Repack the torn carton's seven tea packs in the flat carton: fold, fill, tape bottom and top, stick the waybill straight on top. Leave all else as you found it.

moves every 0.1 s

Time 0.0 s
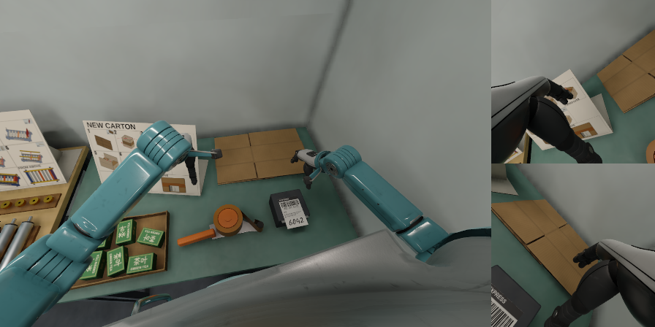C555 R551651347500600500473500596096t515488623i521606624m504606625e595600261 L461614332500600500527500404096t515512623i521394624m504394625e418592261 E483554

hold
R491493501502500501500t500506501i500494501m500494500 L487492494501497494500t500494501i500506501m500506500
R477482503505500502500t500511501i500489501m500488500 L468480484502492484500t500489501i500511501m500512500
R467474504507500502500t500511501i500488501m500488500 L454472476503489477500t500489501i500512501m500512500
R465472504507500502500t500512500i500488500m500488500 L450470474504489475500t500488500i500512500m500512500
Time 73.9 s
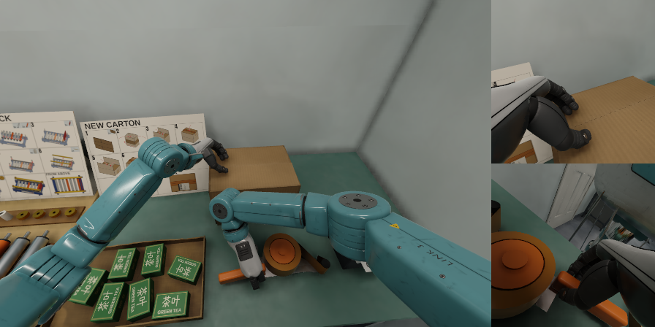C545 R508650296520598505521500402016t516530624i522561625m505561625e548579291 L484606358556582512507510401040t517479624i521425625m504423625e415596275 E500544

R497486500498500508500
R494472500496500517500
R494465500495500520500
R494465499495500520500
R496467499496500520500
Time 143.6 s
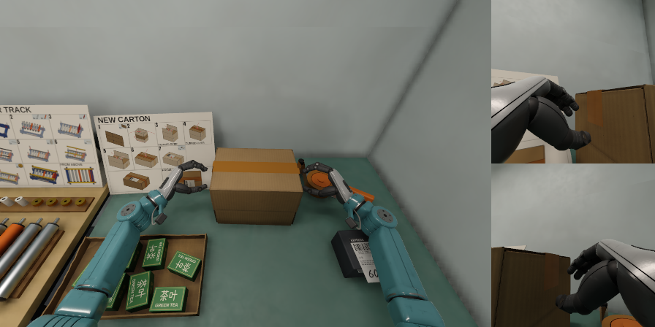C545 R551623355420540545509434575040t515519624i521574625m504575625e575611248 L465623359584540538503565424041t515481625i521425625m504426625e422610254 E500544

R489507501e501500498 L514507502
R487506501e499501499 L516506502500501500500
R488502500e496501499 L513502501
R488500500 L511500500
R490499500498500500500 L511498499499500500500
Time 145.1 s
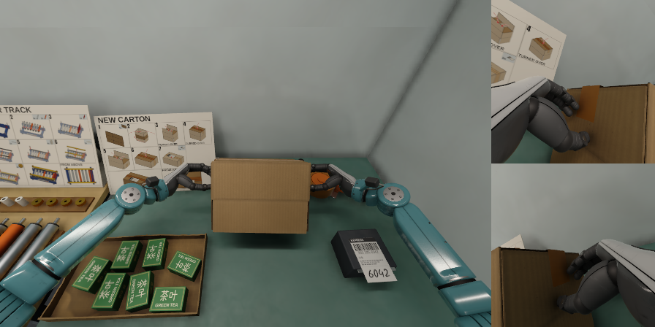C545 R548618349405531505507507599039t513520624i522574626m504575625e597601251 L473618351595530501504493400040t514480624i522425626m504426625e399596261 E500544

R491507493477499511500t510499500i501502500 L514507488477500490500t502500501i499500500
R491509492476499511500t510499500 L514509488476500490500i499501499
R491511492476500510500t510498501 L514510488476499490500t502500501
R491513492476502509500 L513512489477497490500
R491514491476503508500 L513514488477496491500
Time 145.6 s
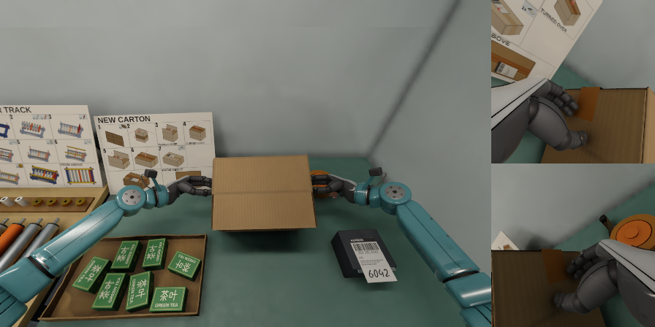C545 R548622346401513496503548588040t519520624i523575626m504575625e599599253 L474622346599513496503452412037t511477623i521424625m504426625e396594262 E500544

R491515491476503507500i499500500 L514514488477495491500
R491515491476504506500t502497501i499499500 L514513488477494491500
R491513490476505506500t500497501i499499500 L513512488476493492500t504504501
R491510490476506505500t498496501i499498500 L513509487476492493500e494494503
R491506490476507503500t497496501 L513505487477491495500t503506501
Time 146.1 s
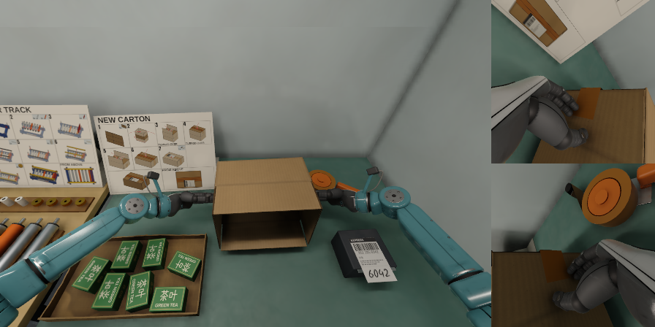C545 R549628342400499503501581559039t521521624i521574626m504575625e601597253 L476628341600499506503420441035t515475623i521425625m504426625e394593261 E500544

R492504490477507502500t496496501 L512503487477491496500t502507501
R492502490477508501500t496495502 L512502487477491497500t501508501
R492502490476508500500t495495501m500500501 L512501488476491498500t501509502
R492502490477508500500t495495501 L513500488476490498500
R491503489477507499500t494495501 L513501489477490499500m500499501
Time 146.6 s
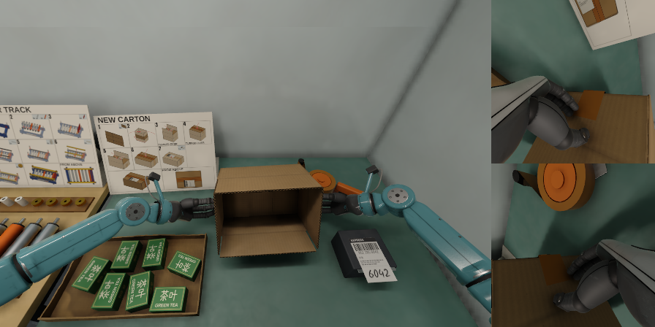C545 R551629338402501518504598521039t519520625i521574626m504574625e606594251 L477629335597501523506402480036t517476624i521425625m504426625e390588262 E500544

R491503490477507498500t494495501 L513502488477491499500t500511502
R490503492477507497500t493495500 L513502490476491500500t498511502
R490503493476508496500t492496500 L513502492476491501500t498512502
R489504495476508495500t491496499m501502501 L512502495476491502500t496512501m499497501
R489505497477507494500 L512503497476492502500
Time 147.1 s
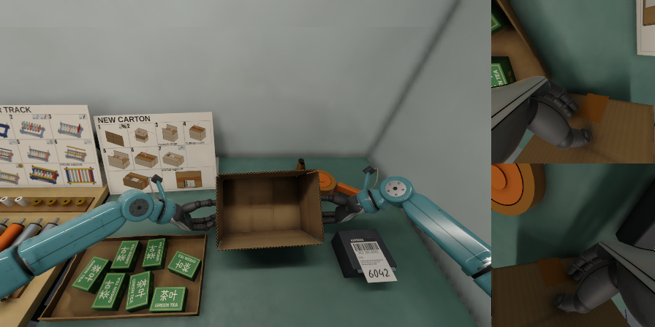C545 R552631335405513529508598481040t518519625i521574626m504573625e609590254 L477632332592514536507402519038t519480625i521425625m505428625e390587264 E500544

R488507498477506493500t490496499 L512505499476493503500t494511500
R488510499477506493500 L512508500476494504500t494510500m499495501
R488513499477506493500t489496500 L512511500476494504500t493509500m499493502
R488514500477505492500m499501500 L512513500476494504500
R488516500477504491500t488497500 L511515500476494505500t491506500
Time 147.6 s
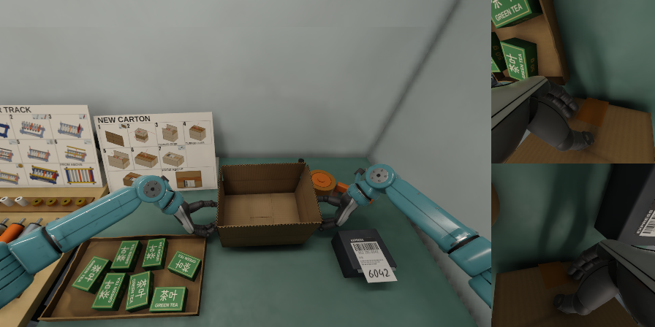C545 R552639335413539531512577438041t518518624i521574626m504574626e604588264 L477639332584540537509423563042t519484625i521425625m504429623e397586273 E500544

R489516500478503491500t487495500i500504500m499505500 L510515500478495505500t491508500i500497501m500487504
R496510500486501495500t487494499 L504509500487497503500t490508500m500486504
R503503500495500498500t487495499i500503500 L497502499495499501500t491507499i500498500m500487503e501496504
R508500500m500500499 L491500499499500500500t493504499
R513498501t495499500m500499500 L487498500t500498500i500501500m500503499
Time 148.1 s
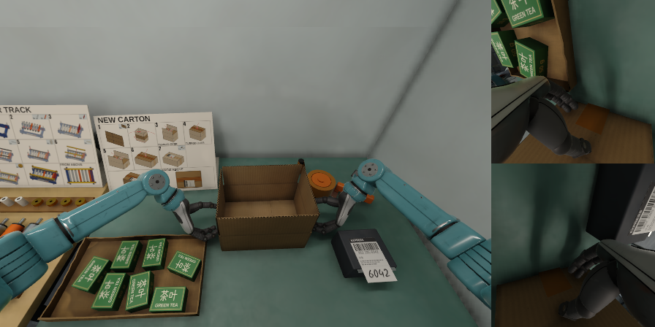C545 R555642335417549527514565426050t505512624i521577626m504578625e599587271 L474642332581549533508435575058t509491624i521423625m504415627e401586277 E500544

R511498501t506502501 L490499500t505494500m500507498
R504499501500500500500t509504501m500499500 L496499500t506494500
Rt509503500 Li500499500m500504499
Rt505502500 Lt501499500i500500499m500501500
R501497500502500501500t502499500i500502500m500502500 L499497500502501499500
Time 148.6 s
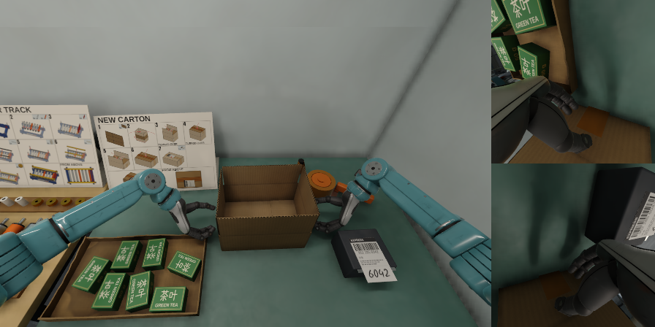C545 R556642335417549527514565426047t514516624i521577626m504577625e600586271 L472642332581549533509435575048t515485624i521423625m504422625e400585276 E500544

R507480503513497505500e519495486 L494481504514504496500
R513463505526494509500e532492474 L489464508526508494500i500498501m500499500
R514459503533491510500 L487459506533511493500i500497501
R511464501535488509500 L489464502536513494500
R510469502535487508500 L490469501536513495500
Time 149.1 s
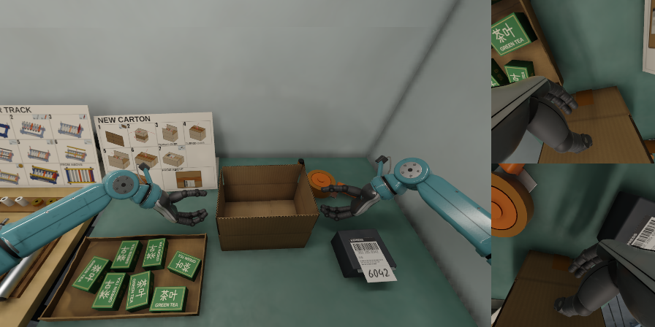C545 R562623337407521531511595470050t515515625i521579626m504579625e612583259 L467623334591521535510405530050t515486624i521421626m504421625e387581267 E500544

R509471502535486507500 L491471501536513496500
R508472502535486505500 L492472501536514498500
R507474502536486503500 L493474502535514500500
R506476503536486501500 L494477502535514502500
R505478503536485499500 L495478502535514503500
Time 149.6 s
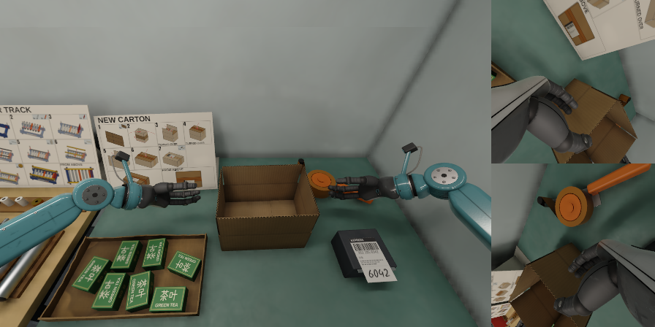C545 R565610337401502514507595530050t515515625i521579626m504579625e616584249 L464610335598502519508405470050t515486624i521421626m504421625e379579257 E500544

R504481502535484498500 L495480501531513504500
R504485501535484496500t500503500i500497500m500497500 L496483501526510504500e496497494
R503489500534483494500t500509500i500491500m500492500 L496486500520508503500
R503493499533482492500t500513500i500488500m500488500 L496489498514506502500
R502496498532482490500t500512500i500487500m500488500 L496493496508503501500
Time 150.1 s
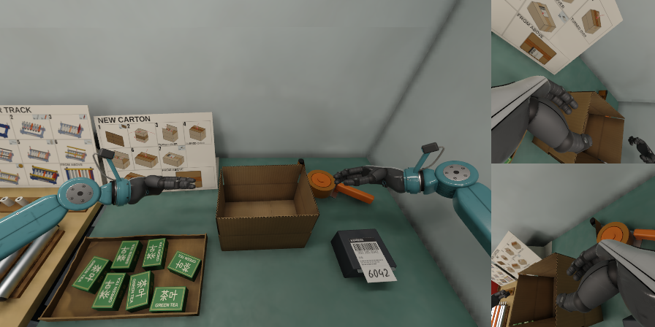C545 R567603336402515484495553584031t515524625i521570626m504570625e613588250 L462601334600503502503428430050t515486624i521421626m504421625e377578253 E500544

R502498496532482488500t500511500i500487500m500488500 L496495496503501500500
R502500495532481488500t500508500i500494500 L496495496
R502501495532481488500t501507498i500495498m500498499 L496495495
R501501495531481487500t500501500i500497500m500498500 L496496495
R501501494531481487500t500501500i500499500m500499500 L496496496
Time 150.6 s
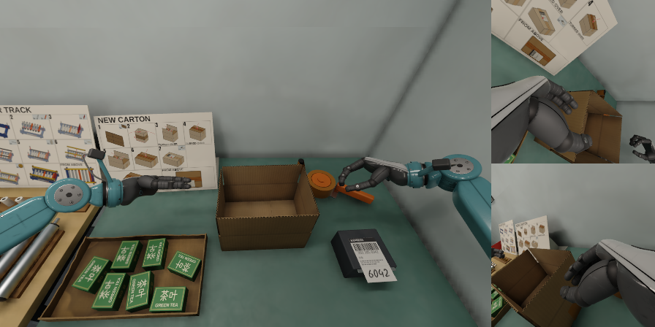C545 R569604333419551472469503595012t515534624i521559625m504561625e611589253 L459598332600503501503429430050t515486624i521421626m504421625e375576251 E500544

R501501494532481487500t501509497i500494498m500496499 L496495496
R502501493532481487500t500501500i500498500m500498500 L496495495
R502501492531481487500t500503499i500498499 L496496495
R501501492531481487500t501509497i500494498m500497499 L496496495
R501502492531481488500t500498500i500501500m501500500 L496496495
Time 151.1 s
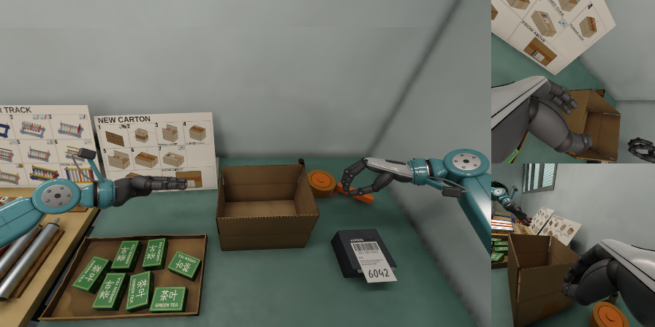C545 R570606330443581487435466568000t516541622i521553623m504558624e611589253 L457596329600503501503429430050t515486624i521421626m504421625e373573248 E500544

R501502492531481488500t500506498i500496499m500497499 L496496496
R502503491531481487500t499494503i500504502m500500501 L496496496
R502503492529482488500t500499501i500501501 L496495496
R501502495519488493500t501507498i500496499m500497499
Rt500498500i500502500m500500501 L499499499
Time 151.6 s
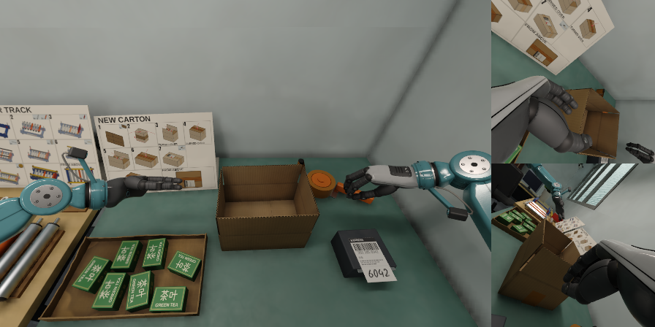C545 R572607328460591514414458529000t516542622i521554624m504556625e611590249 L455594327600503501503429430050t515486624i521421626m504421625e371570247 E500544

R500500500t500497501m500501500
Rm500502501 L500500500
Ri500501501 B500500499
B500498489
B501494475
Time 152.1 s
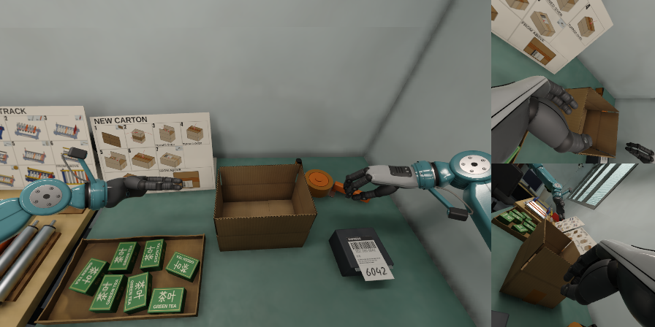C545 R572607327460591513414458529006t515537624i521557626m504558625e611590250 L456594327600503501503429430050t515486624i521421626m504421625e371570245 E500544

B501492466
R502501500500500500500 B501493469
B500497484
hold
hold
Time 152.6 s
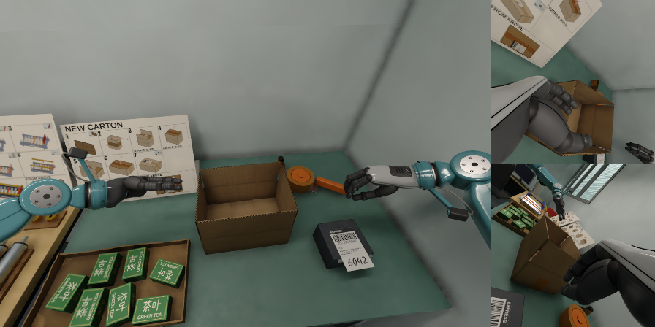C545 R572607327460591513414458529006t515537624i521557626m504558625e612590249 L455594327600503501503429430050t515486624i521421626m504421625e371570247 E500544

hold
hold
hold
hold
E506504
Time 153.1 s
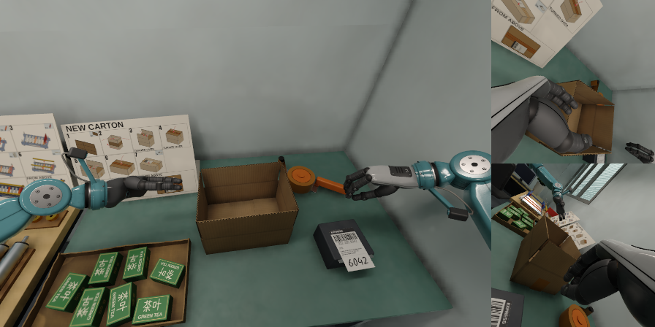C545 R572607327460591513414458529006t515537624i521557626m504558625e611590249 L456594327600503501503429430050t515486624i521421626m504421625e371570246 E500544

E524516
E543529
E549533
E536524
hold
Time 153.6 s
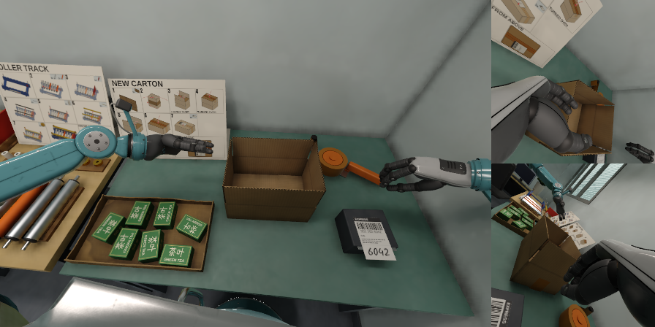C552 R590605313463591521421458545006t515537624i521557626m504558625e613587228 L476591335598503482489429430050t515486624i521421626m504421625e377567272 E511552

hold
hold
hold
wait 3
Le503509497
Le506519493
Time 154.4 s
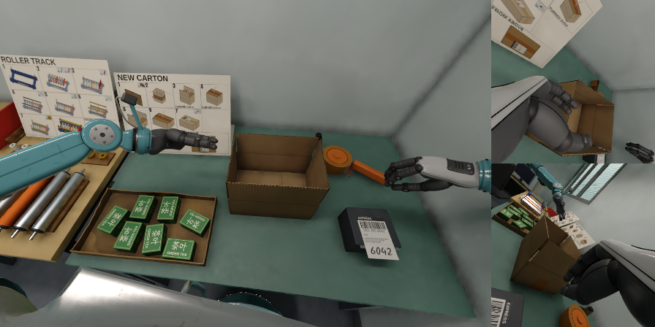C553 R591604312464591521422458546006t515537624i521557626m504558625e613587227 L477591336598503480488429430050t515486624i521421626m504421625e378568274 E512552

Le509524491
Le511526491
Le514527491
Le517528491
Le516524492
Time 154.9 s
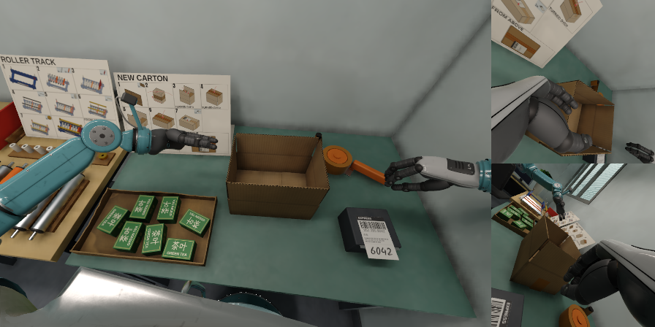C553 R591604312464591521422458546006t515537624i521557626m504558625e613587227 L477591336598503480488429431050t515486624i521421626m504421625e384582269 E512552

hold
hold
hold
L493507498510509504500t500503500i500498500m500497500
L486513495520519507500t500508500i500492500m500492500
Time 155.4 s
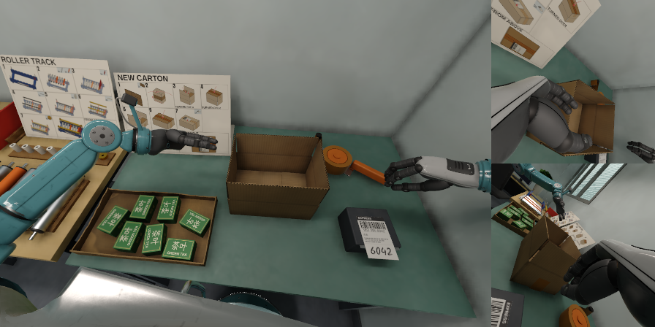C553 R591604312463591521422458546006t515537624i521557626m504558625e613587227 L476592335597506476486433427051t515486624i521421626m504420625e386585268 E512552

L483516495525522509500t500510500i500490500m500490500
L483516494525522509500
L484516493525523509500
L484515493525523509500
L484515493525523509500
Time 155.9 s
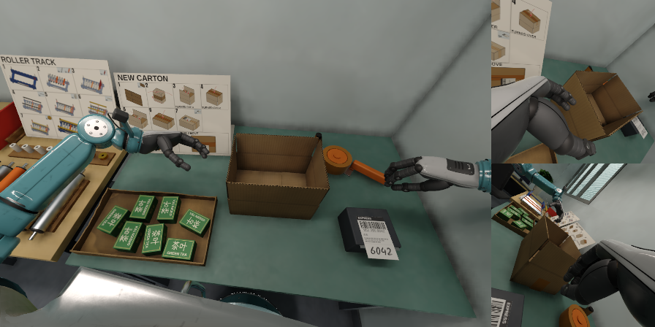C553 R591604312464591521422458546006t515537624i521557626m504558625e613587227 L466602331577538449461466415070t515496624i521411626m504411625e387585270 E512552

L484516492525523509500
L485516492525522509500
L485516492525522509500
L485516491525523510500
L484516490525523510500
